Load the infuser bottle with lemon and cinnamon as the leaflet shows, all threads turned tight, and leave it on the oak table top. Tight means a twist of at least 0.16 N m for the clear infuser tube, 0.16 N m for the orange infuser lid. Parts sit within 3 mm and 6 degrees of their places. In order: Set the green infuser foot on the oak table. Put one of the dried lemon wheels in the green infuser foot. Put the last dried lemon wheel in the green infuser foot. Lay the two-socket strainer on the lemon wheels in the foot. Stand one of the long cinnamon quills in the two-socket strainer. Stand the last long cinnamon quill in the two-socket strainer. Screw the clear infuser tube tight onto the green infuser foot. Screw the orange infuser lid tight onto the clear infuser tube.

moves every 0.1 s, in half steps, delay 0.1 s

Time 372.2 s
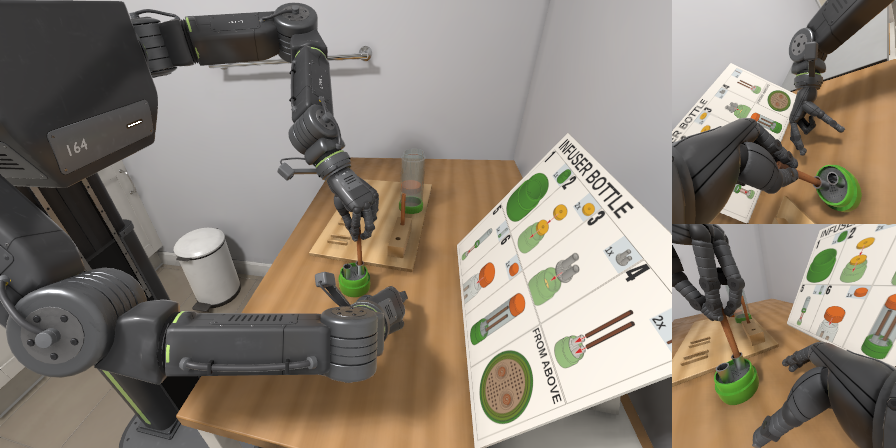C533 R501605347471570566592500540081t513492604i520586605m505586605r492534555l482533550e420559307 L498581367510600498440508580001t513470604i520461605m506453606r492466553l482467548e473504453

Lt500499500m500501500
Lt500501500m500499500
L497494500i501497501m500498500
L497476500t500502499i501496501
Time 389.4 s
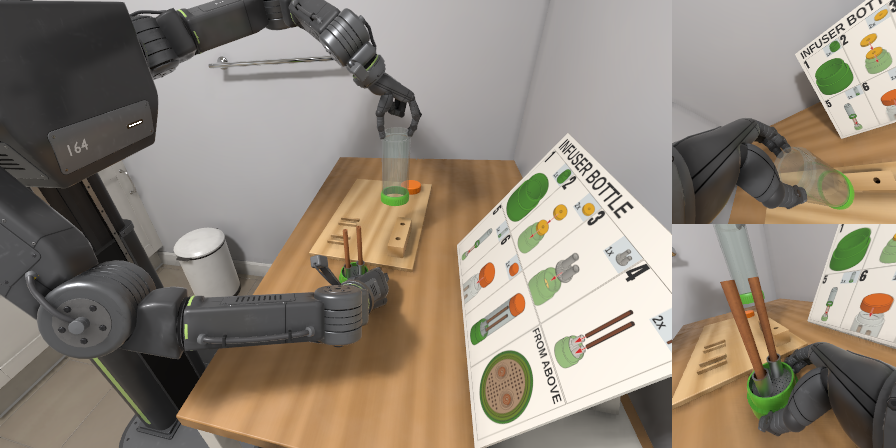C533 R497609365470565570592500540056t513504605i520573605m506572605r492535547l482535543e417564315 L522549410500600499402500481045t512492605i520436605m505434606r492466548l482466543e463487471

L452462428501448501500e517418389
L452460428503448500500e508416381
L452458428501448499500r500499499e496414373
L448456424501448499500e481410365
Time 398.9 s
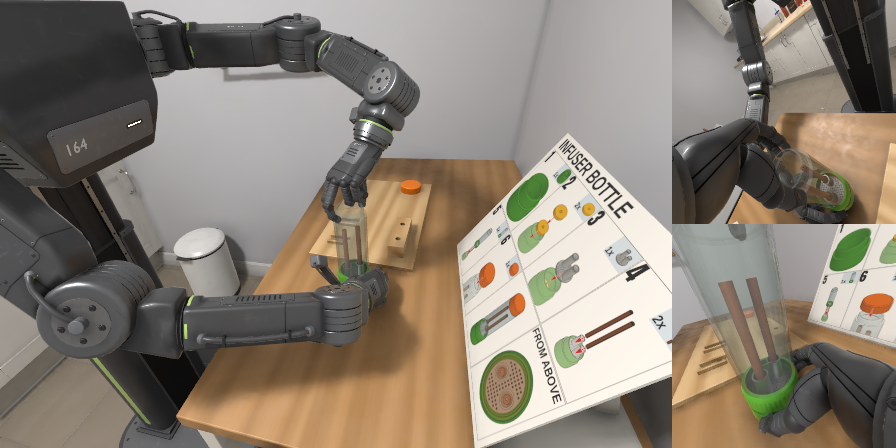C533 R497609365470565570592500540056t512503605i520572605m505571605r491536547l481536542e417564315 L494567367500600500576500565049t511494604i520433605m505431605r491464547l482465542e475508440

L500498497501396499500t501504500i500493500m500495500r500503503l500502504
Re504498504 L500496497500374500500t500501500i500495500m501497500r500502505l500501503e486444573
L499496499497366500500t500498500r500501503l501502503
L499496499496376499500r500500502l501500504
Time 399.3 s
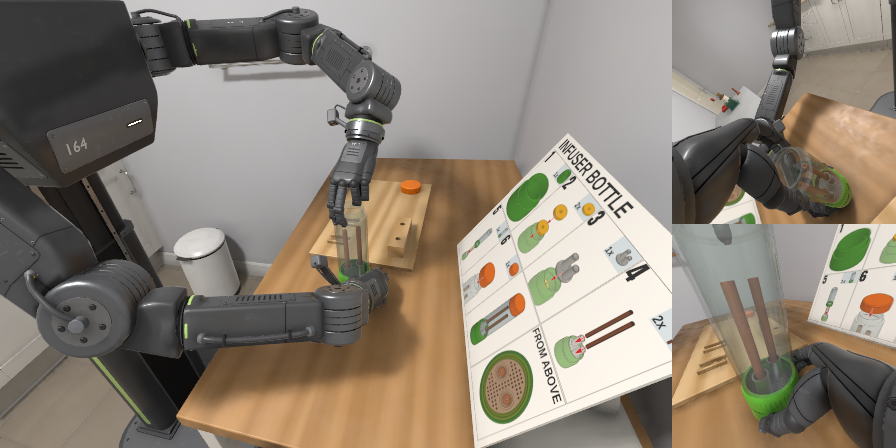C533 R497609365470565570592500540056t512503605i520572605m505571605r491536547l481536542e417564315 L495568367501600502538498592059t512498604i520426606m505426605r492467550l482467545e473504450

L497494497494392500500r500500502
L496496499494408500500e491412474
L493496499497406503500r500500502e497470492
L496498499499392501500r500500502l500500501
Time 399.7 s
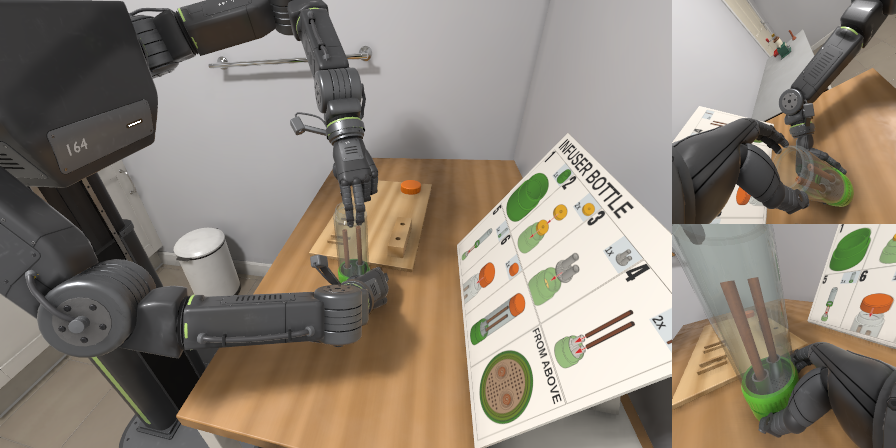C533 R497609365470565570592500540056t512503605i520572605m505572605r491536547l481536542e417564315 L496568367501600501476499597058t512496604i520426606m506426605r492466553l482467549e471487451

L501496499499374499500
L508494500497362495500e515546465
L507494498497358495500r500500501e516528434
L504494498497356495500e513492399
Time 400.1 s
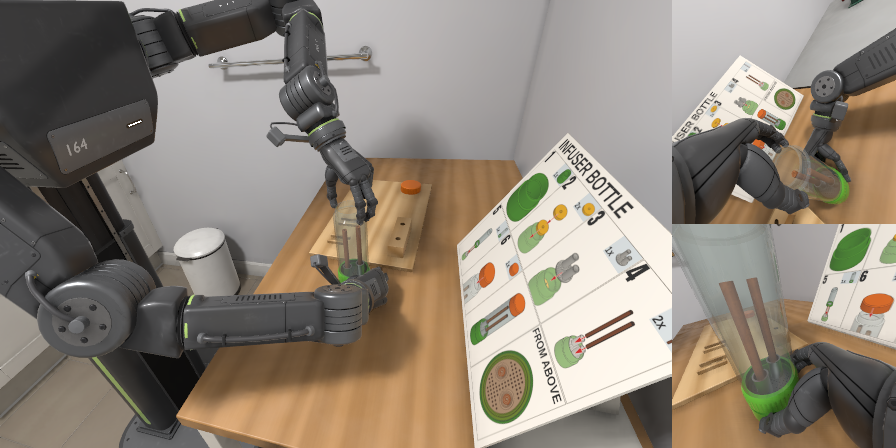C533 R497609366469565570592500540056t512503604i520572605m505572606r491536547l481536542e417564315 L495568367498600502425497566058t512496604i520425606m506425605r492467555l482467550e472491450

L500496500500356497500e503454365
L499498501503356497500e488428342
L500498503504356498500e471422332
L500496506505354497500e460436335
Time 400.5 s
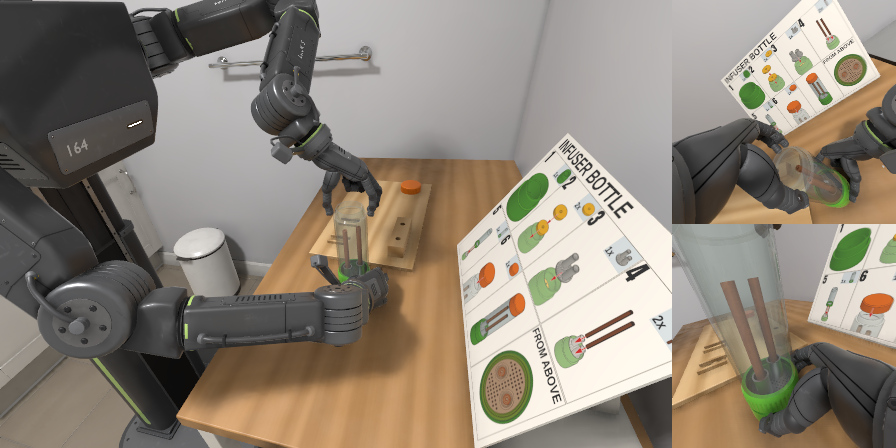C533 R497609365469565570592500540056t512503604i520572605m505572606r491536547l481536542e417564315 L496568367498600499400498494058t512496604i520425606m506425605r492467555l482467550e474487433

L499496504503366497500e461464363
L497494503503386497500e467486396
Rt503534494 L496496502501418499500t501499500e478500429
L497498500503452500500
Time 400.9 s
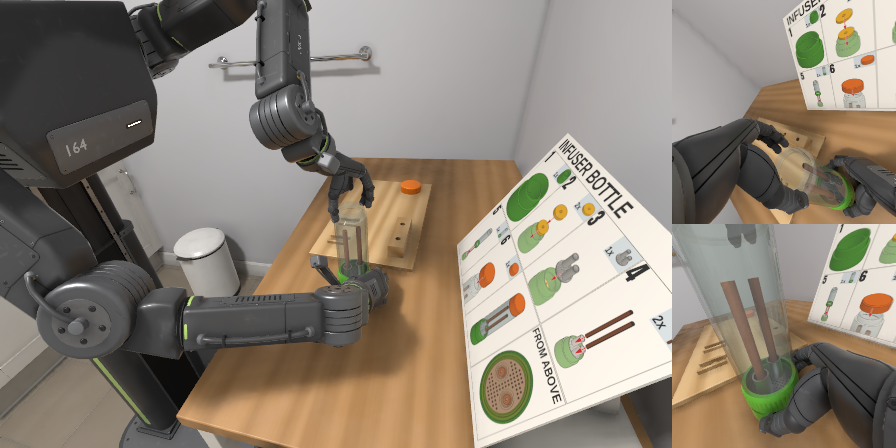C533 R496609365470565570592500540056t512503604i520572605m505572606r491536547l481536542e417564315 L496568368500600499430499429058t512496604i520425606m506425605r492467555l482467550e468479411

hold
L497500500500492500500
hold
hold
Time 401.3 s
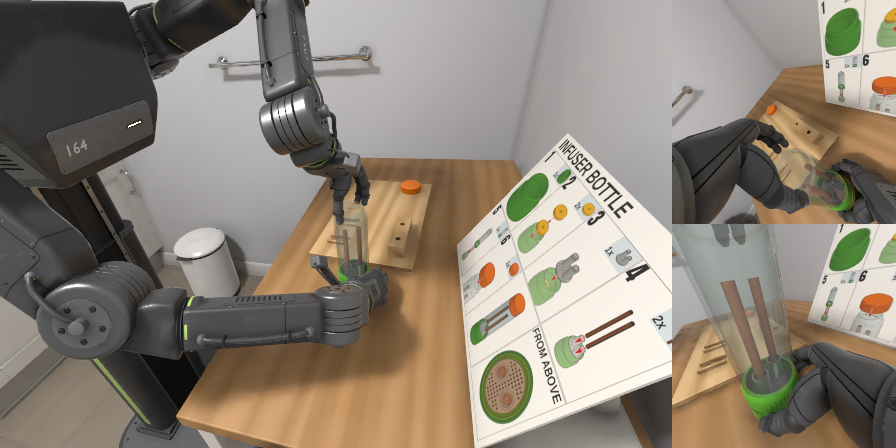C533 R497609365470565570592500540056t513503605i520572605m505572606r491536547l481536542e417564315 L496568367500600500446500416058t513496604i520425606m506425605r492467555l482467550e467479406

L499498501500500500500
Lt500494500i500504500m500505500
hold
Lt500499500i500504500m500505500
L497500503i500504500m500505500
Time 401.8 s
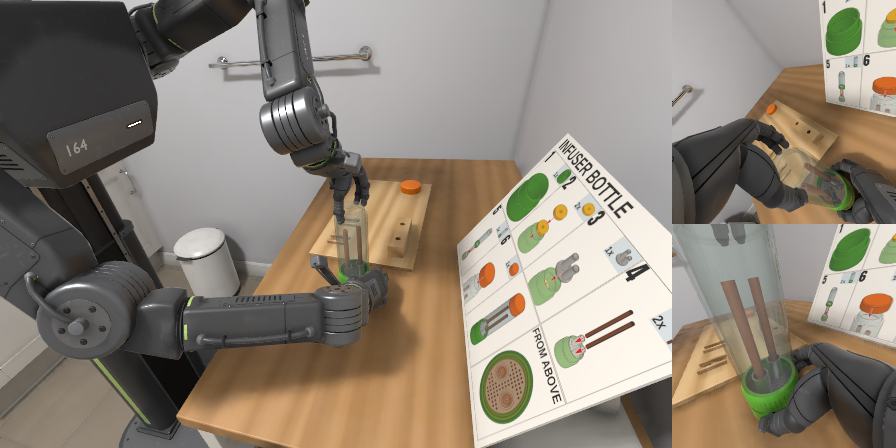C533 R497609365470565570592500540056t513504605i520573605m505572606r491536547l481536542e417564315 L496567367500600500446500416052t513493604i520428606m506429605r492467555l482467550e467479406

L497500503500502500500t500502500i500505500m500505500
L497500503500504500500i500505500m500505500
L499500501500518500500i500505500m500505500e505502510
L497500500500538500500i500505500m500505500
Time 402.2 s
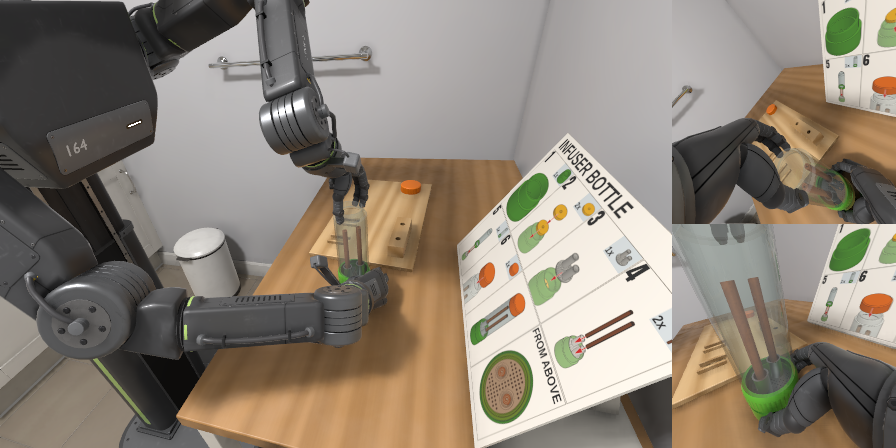C533 R497609365470565570592500540056t513504605i520573605m505572606r491536547l481536542e417564315 L496568368500600500445500416049t513495604i520433606m506433605r492467555l482467550e467479406

L499500499500566500500i500506500m500506500
L499500499500596500500i500506500
L497502497499620501500i499501499m500506499e520492582
L496502496499634501500m500506499e534522621
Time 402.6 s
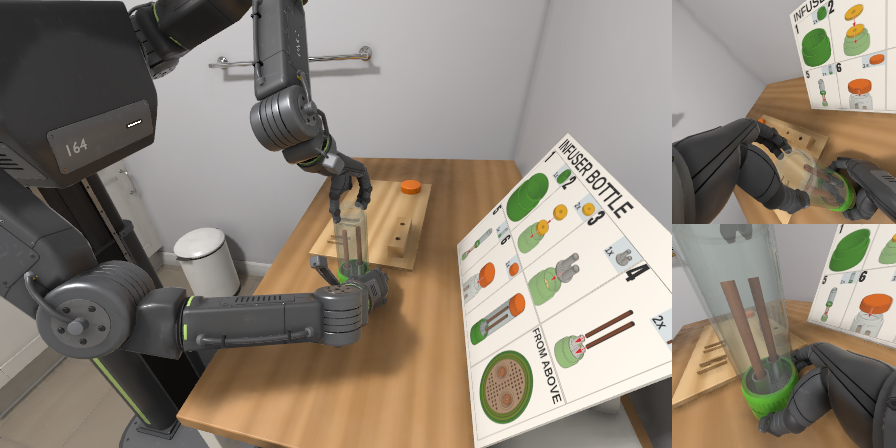C533 R496609365470565570592500540056t513503605i520572605m505572606r491536547l481536542e417564315 L496567367500600500424501435047t513497604i521438606m505436606r492467555l482467550e467477410

L494502497499638501500t499493500i499505499m500504499e535538644
L494502497497640500500t500479499i499512498m500509497r500499498l500500498e528554651
L493502499497640500500t501467495i499517496m500516495r500500497e515552648
L493502499497642500500t501464493i498519495m499518494e505550636
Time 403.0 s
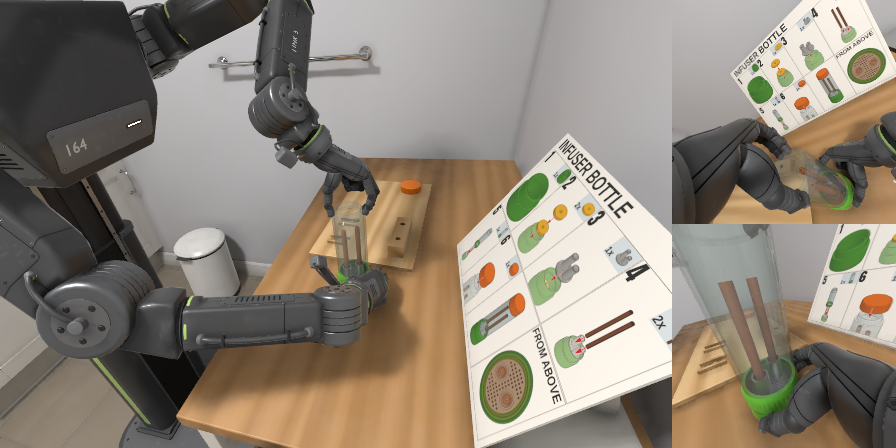C533 R496609365470565570592500540056t512503604i520572605m505571606r491536547l481536542e417564315 L496567367500600501400500502046t513496604i520438605m505436605r492466555l482467550e472480429

L493502502499640499500m499519493r500500498l501500498e496542615
L492504503499636501500t502466493r500500498e493530583
L492504503499628501500r500500498l501500498e493506544
L495504503499612501500r500500498l500500498e497506521
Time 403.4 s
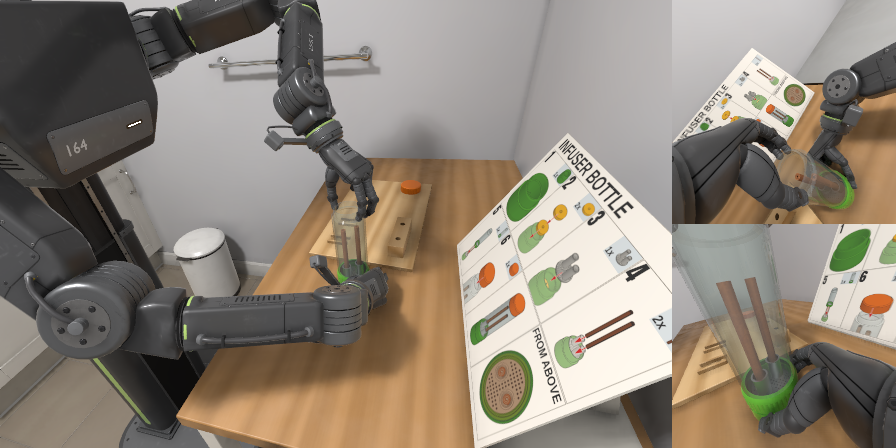C533 R496609365470565570592500540056t513503604i520572605m505571606r491536547l481536542e417564315 L495567366500600501429499570045t513494605i519437605m505435606r492466552l482467547e472486448

L499504501497598500500
L501504501497594500500r500500498l500500498
L499502501499606501500
L495502503500622503500
